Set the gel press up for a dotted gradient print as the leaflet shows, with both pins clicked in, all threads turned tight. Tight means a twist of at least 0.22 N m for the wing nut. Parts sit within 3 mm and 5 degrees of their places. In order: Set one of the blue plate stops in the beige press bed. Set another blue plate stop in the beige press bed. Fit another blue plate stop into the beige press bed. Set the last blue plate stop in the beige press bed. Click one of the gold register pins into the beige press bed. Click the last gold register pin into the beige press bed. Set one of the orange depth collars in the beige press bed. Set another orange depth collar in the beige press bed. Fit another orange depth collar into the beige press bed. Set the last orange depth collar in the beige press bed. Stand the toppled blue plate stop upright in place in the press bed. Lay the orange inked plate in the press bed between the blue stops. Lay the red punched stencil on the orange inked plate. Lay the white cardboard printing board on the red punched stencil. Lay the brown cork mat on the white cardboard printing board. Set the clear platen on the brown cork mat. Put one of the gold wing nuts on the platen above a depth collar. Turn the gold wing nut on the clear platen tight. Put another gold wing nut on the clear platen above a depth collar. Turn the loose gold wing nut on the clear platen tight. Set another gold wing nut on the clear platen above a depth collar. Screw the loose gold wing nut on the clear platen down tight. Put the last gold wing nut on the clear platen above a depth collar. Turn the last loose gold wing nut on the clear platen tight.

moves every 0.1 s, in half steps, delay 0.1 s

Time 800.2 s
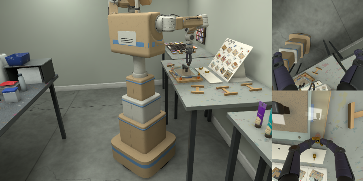C524 R608641683499600499497501600012t500486646i500514646e616548636 L487582792500600500555500584126t500601627i500397629e443505761

R499498499500612500500
R499498499500572500500
R499498499500532500500
hold
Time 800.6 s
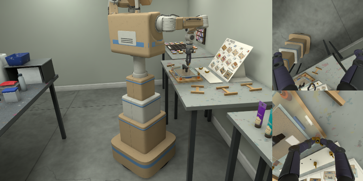C524 R608641683499600499557501582012t500486646i500514646e616549636 L487582792500600500555500584126t500601627i500397629e443505761

hold
Rt500508497i500489496
Rt500503499i500496499
Rt500499500i500501500
Rt500497500i500503500
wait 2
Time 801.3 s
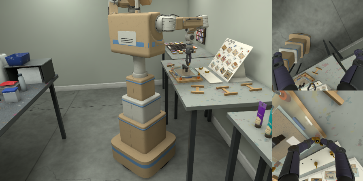C524 R608641683499600499558501582016t500483646i500516646e616549636 L487582792500600500555500584126t500601627i500397629e443505761

R498494496500496500500
R498474496500482500500e499472504
R500456497501464499500e499448504
R500462497501434501500t500499500e495452506
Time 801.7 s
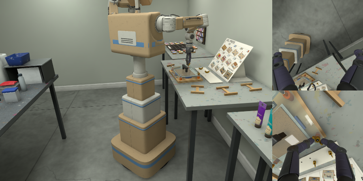C524 R608638683499600499551501586018t500482646i500517646e616547636 L487582792500600500555500584126t500601627i500397629e443505761

R500482497501406501500e492470509
R500496497501392501500i500501501
R500498497500390500500t500499500
R500498497500390500500
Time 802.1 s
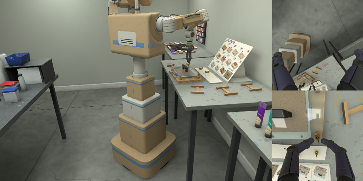C524 R608635683499600500487500599020t500481646i500518646e616539636 L487582792500600500555500584126t500601627i500397629e443506761

R498498496501390501500i500501500
R500498497501388501500
R500498497501390501500
R500498497501388501500
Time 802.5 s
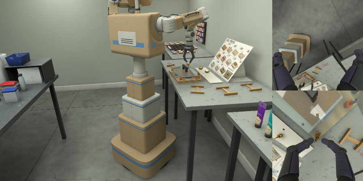C524 R608635683499600499421500561021t500481646i500518647e615536637 L487582792500600500555500584126t500601627i500397629e443506761

R498498496501390501500
R498498496503388500500e496498507
R500496497503390500500
R500498497501390501500e499504504
